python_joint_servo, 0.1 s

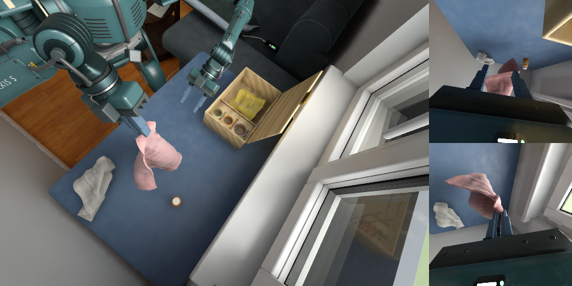R joints 104 42 -69 104 85 -97 118, 500 -154 1136, 48 12 -87, 71 52 47, 4. L joints 73 57 -85 121 97 -37 -24, 415 61 912, 17 -77 -61, 98 21 0, 50. Torso joints 336. Base. Camera 693 -198 1576, -15 33 -93, 64 75 17
right.servo_j([1.820, 0.725, -1.206, 1.808, 1.487, -1.695, 2.063])
right.gripper.move(0.004)
left.servo_j([1.280, 1.001, -1.481, 2.105, 1.687, -0.649, -0.427])
left.gripper.move(0.050)
torso.move(0.336)
base.move(0.000, 0.000, 0.000)

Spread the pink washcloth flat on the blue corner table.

right.servo_j([1.826, 0.730, -1.201, 1.820, 1.505, -1.711, 1.932])
right.gripper.move(0.000)
left.servo_j([1.271, 0.993, -1.476, 2.097, 1.693, -0.634, -0.437])
